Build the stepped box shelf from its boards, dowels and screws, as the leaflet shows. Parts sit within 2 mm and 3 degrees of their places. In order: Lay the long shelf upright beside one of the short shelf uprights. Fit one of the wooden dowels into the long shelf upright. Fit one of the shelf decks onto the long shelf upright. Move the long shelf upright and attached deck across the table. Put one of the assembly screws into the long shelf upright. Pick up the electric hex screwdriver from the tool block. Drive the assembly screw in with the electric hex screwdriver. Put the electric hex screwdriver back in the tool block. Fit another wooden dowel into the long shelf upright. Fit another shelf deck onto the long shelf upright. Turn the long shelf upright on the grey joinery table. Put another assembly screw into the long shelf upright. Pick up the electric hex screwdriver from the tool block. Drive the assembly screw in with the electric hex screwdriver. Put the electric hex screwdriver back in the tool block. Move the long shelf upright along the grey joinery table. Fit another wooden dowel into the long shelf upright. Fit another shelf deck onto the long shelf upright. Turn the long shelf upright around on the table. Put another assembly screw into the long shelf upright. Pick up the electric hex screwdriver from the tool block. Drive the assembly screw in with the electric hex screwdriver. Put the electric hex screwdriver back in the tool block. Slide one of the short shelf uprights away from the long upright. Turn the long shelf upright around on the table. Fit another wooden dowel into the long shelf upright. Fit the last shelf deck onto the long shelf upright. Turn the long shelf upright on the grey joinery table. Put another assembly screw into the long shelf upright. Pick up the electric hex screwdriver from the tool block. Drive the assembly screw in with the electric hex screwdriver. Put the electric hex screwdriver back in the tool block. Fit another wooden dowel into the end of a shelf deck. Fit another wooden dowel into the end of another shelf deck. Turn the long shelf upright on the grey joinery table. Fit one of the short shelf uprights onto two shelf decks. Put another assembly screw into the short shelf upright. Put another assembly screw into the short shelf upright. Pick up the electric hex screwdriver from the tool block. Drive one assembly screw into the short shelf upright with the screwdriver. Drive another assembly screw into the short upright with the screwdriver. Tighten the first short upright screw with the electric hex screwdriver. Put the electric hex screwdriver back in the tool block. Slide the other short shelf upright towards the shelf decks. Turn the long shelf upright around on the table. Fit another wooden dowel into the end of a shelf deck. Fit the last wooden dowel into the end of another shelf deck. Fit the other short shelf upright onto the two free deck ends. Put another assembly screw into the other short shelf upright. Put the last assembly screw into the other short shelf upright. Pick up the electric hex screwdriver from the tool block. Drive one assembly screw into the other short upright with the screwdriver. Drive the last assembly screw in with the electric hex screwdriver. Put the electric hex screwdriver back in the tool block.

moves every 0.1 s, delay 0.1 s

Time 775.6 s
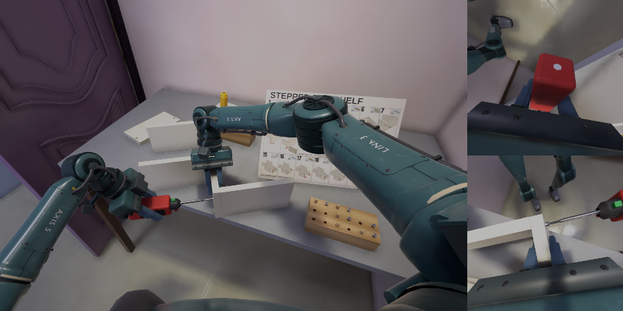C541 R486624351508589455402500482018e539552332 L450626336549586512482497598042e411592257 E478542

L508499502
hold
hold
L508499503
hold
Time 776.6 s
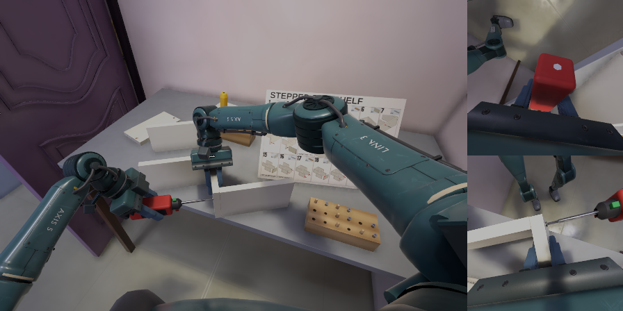C541 R486624351508589455402500482018e539552332 L451626336549586512482497598042e412592257 E478542

hold
hold
hold
R493500498
hold
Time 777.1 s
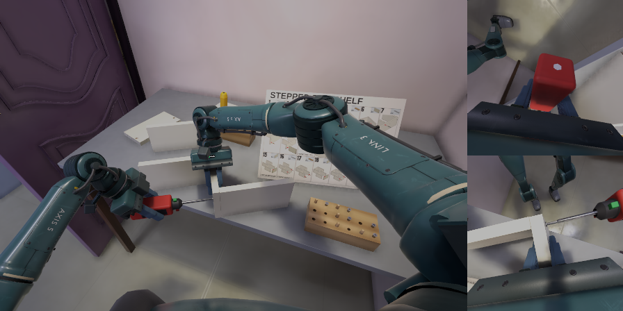C541 R486624351508589455402500482018e539552332 L451626336549586512482497598042e412592257 E478542

hold
hold
hold
hold
L505499502
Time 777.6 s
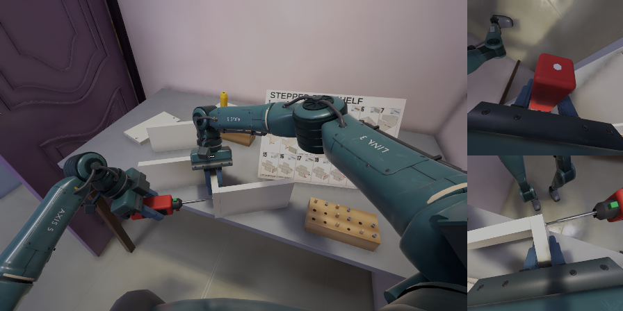C541 R486624351508589455402500482018e538552332 L451626336549586512482497598042e412592257 E478542

hold
hold
L505499502
hold
hold
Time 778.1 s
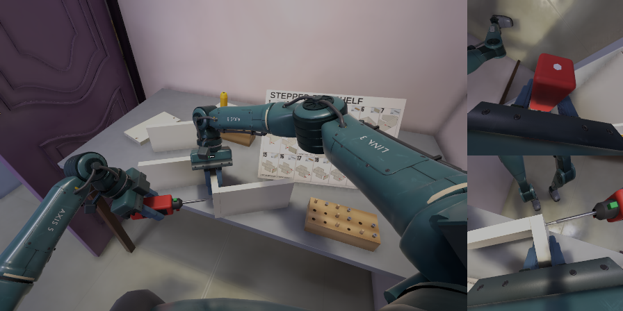C541 R486624351508589455402500482018e538552332 L451626336549586512482497598042e412592257 E478542

L505499502
hold
hold
hold
L506499502
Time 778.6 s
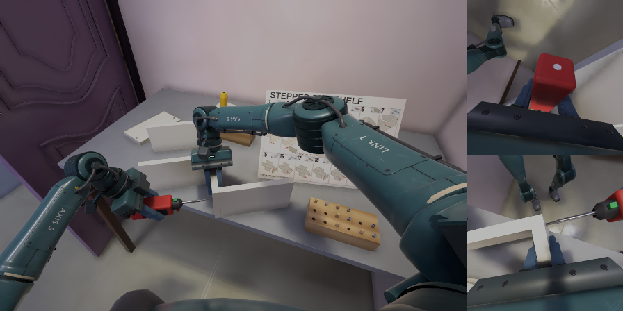C541 R486624351508589455402499482018e538552332 L451626336549586511482498598042e412592257 E478542

hold
hold
L506499503
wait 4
R493500498499503502500
hold
hold
hold
